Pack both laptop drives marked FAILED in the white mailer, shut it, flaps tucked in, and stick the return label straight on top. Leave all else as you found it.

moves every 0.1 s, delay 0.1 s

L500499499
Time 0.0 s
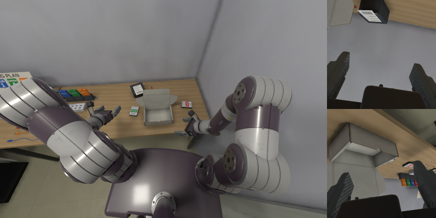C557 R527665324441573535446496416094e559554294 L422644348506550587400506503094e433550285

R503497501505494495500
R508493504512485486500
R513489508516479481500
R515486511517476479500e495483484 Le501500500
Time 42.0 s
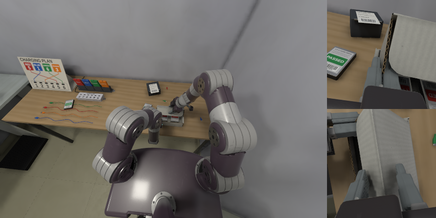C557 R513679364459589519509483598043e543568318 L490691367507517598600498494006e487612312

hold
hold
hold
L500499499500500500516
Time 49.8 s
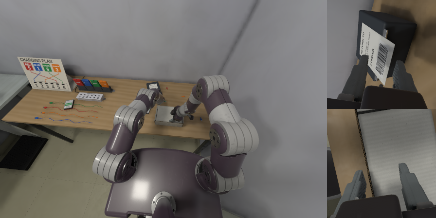C557 R519687356460590520517486598028e546570320 L482696427479553582513585448022e480612338

R535502522490510501500
R526508516491509500500
R514506509494506500500
hold
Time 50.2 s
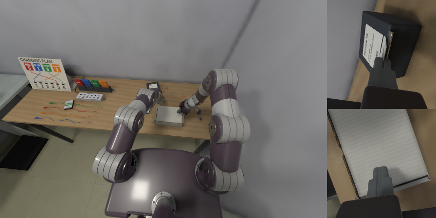C557 R531688365461591512530500595000e553573326 L482695428479552583513585449000e480611338

hold
hold
R500500500
hold
R500500500
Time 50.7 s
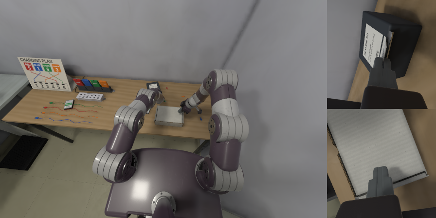C557 R532688365461591512531501595000e554574327 L482695428479552583513585450000e480611338

R499500501
hold
hold
hold
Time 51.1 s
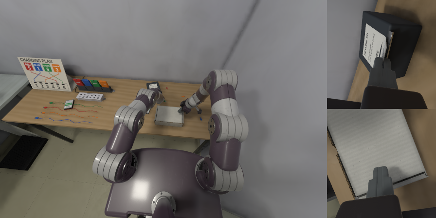C557 R532689366461591512531501595000e554574327 L482695428479552583513585450000e480611338

L501500495
L502494492
L503484487
R500498497 L504472485
L504466484
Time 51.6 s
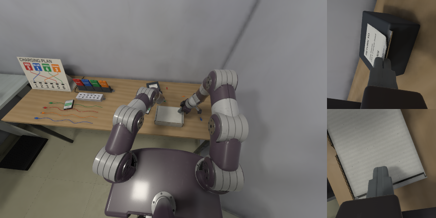C557 R531689365461591512531501595000e553574326 L483690424479553582513585449000e481603335

L504465486500502501500
L504471489502512505500
L505478490505523510500
L509485484505530510500
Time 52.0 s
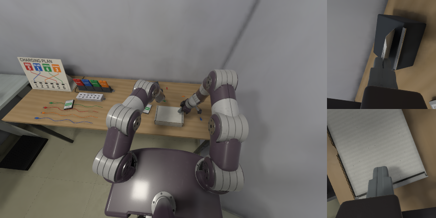C557 R531689365461591512531501595000e553574326 L485678419486550585502586450000e478591332

L512490475503532507500
L515495466500533503500
L517498461498534500500
L519501457496534497500
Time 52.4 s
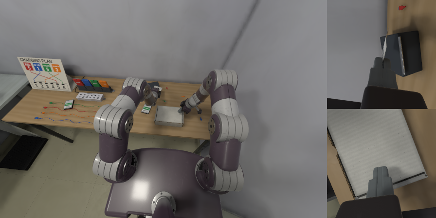C557 R532688365461591512531501595000e554574326 L490674408522547585473587459000e469584328

L519504454495534494500
L519506453494534493500
L518507454493535493500
L517508457493535494500
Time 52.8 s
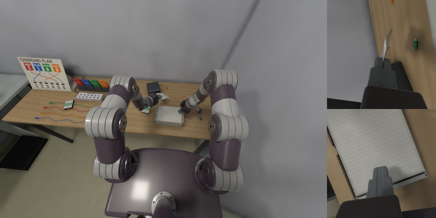C557 R532688365461591512531501595000e554574326 L498676390561549562461587469000e459583329

L515508461494535496500
L513508467496535499500
L511509472498535501500
L508509478500535504500
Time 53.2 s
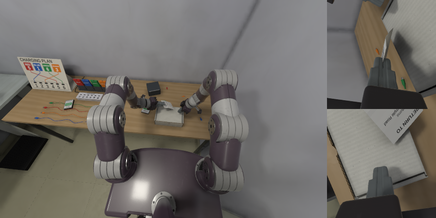C557 R532688365461591512531501595000e554574326 L504679377583550526453587482000e455587333

L505510484502532507500
L501514491502520506500
L499519496501508504500
L499521498500501503500
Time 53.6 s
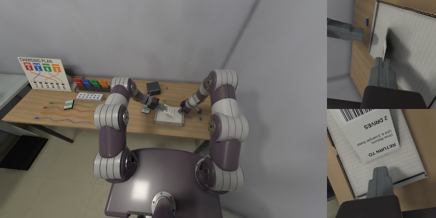C557 R532689365461591512531501595000e553574326 L506685370582557491444582506000e456595338

L499521499
L498519499500500502500
L498515500501500503500
L499508499
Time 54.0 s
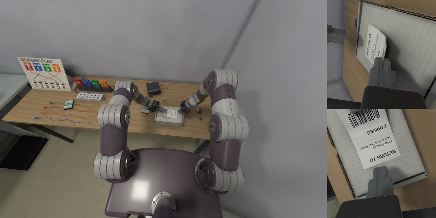C557 R532688365461591512531501595000e554574326 L505694370580559491441581506000e457601339

hold
L500502498
hold
R498500500
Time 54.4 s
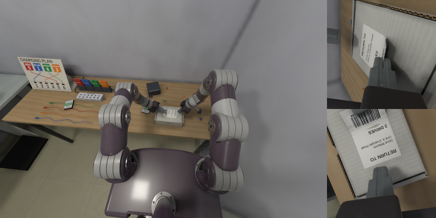C557 R532689365461591512531501595000e554574327 L505695371580560492441580508000e457602340

R490504502
R481508505
R477513506
R479517505501500499500
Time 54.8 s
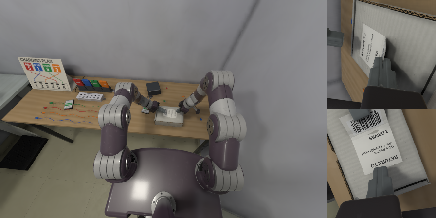C557 R526691367461591512531501595000e549577329 L505695371580559492441580507000e457602340

R485519503
R491518502
R497511500
hold
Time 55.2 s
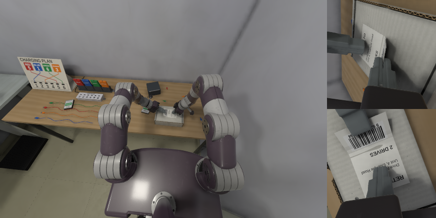C557 R521698369462592512531500595000e546583331 L505695371580560492441580508000e457602340

hold
L500500500500500500500
hold
hold
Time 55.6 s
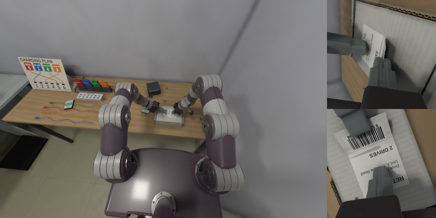C557 R521698369462591513531500595000e546583331 L505695371580559492442581509000e457602340

hold
R500502499 L500499500499500501512
R500501499
L500499499498499501500
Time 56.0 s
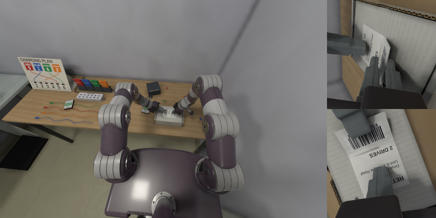C557 R521698369462592512531500595000e546583330 L505695371580560492441580509012e457602339

L499499499497499501500
L493498499
L486497500
L483497500
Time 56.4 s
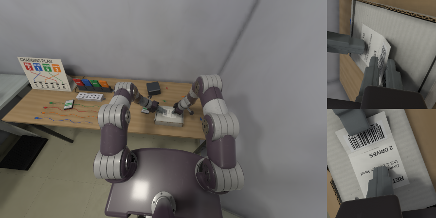C557 R521698369462592512531500595000e546583330 L502695371579560491440580506012e455601339

R499500499 L482497500500500501500
R494496500 L476492500500500504500
R488492500 L470487498501500507513
R479494500 L466484494501500508500
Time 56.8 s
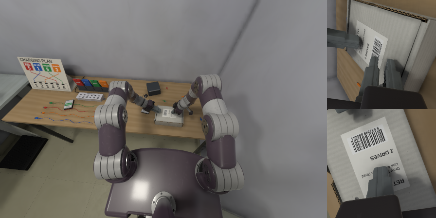C557 R518697368462592512531500595000e544582329 L492692370576564492436577506022e449596338

R474501501 L465482492501501508532
R482505501 L466482490500501509500
R494506500 L468482489500501509527
L469481487500501509500
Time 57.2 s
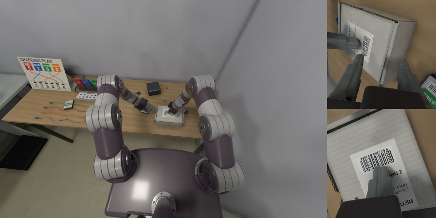C557 R511698369462592512531500595000e539584330 L477685367568573493427568508080e444585334

R501501498 L469481486501501509514
R496496499 L472483487500501509500
R489491500 L476485489500500508500
R480494501 L485490492500500505500
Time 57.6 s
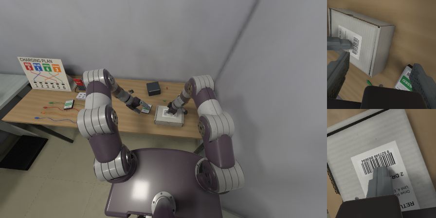C557 R508697370462592512531500595000e537583329 L465678363559581494420559508094e440574327

R475501501
R483506501
R495506501
R501503500
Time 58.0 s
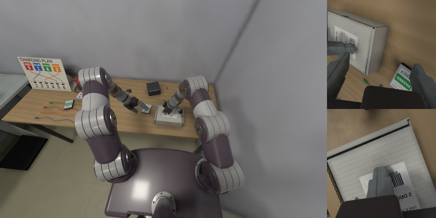C557 R502698370462592512531500595000e533585329 L463677362557582493419558508094e440573327

hold
hold
hold
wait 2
L502499499
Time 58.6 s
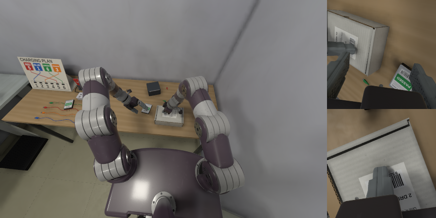C557 R501698371462592512531500595000e533585330 L463677362557582493419558508094e440573327

hold
hold
hold
R503492499
R506482498
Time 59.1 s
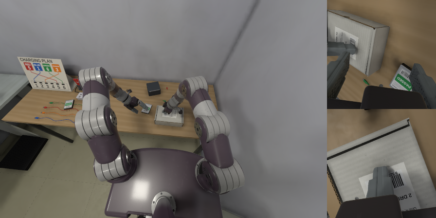C557 R502698371462592512531500595000e533585330 L464677362557582493419558508094e440573327

R512472495
R521467490500500500527
R532468485
R540472482500500500540
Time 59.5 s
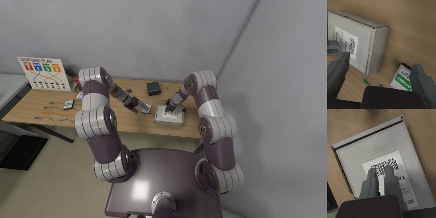C557 R510685367462591513531499595027e539572325 L464677362557582493419558508094e440573327

R545477481500500500527
R547481480499499500528
R548483480
R547485480499500500513
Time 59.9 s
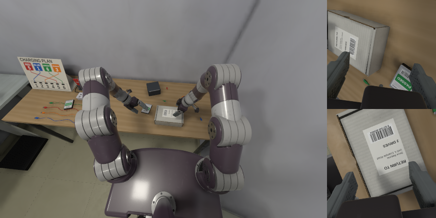C557 R529676360461591513530499595081e552562319 L464677362557582493419558508094e440573327

R541488481
R533491484
R519495491
R507499496
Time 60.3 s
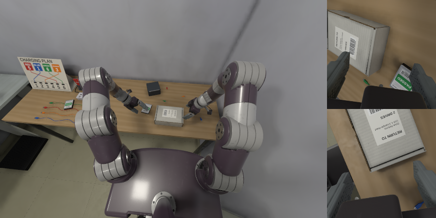C557 R542672354461591513531500595094e560558315 L463677362557582493419558508094e439573327

hold
hold
hold
hold
R501499498
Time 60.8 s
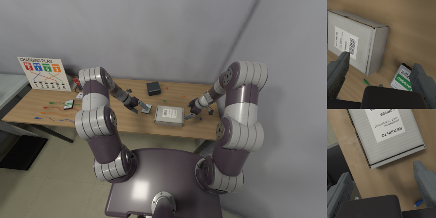C557 R543672354461591512531500595094e560558314 L464677362557582493419558508094e440573327

R502499497
hold
hold
R500499499
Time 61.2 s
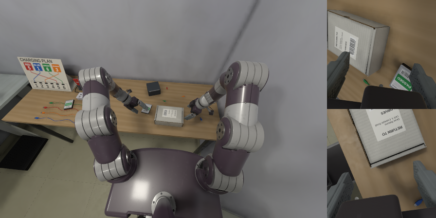C557 R543672354461591512531500595094e561558314 L464677362557582493419558508094e440573327

hold
hold
hold
hold
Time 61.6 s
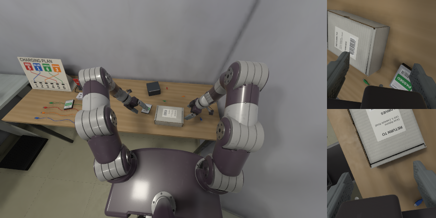C557 R543672354461591512531500595094e561558314 L464677362557582493419558508094e440573327

hold
hold
hold
hold
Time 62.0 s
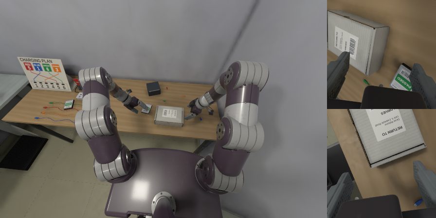C557 R543672354461591512531500595094e561558314 L464677362557582493419558508094e440573327

done
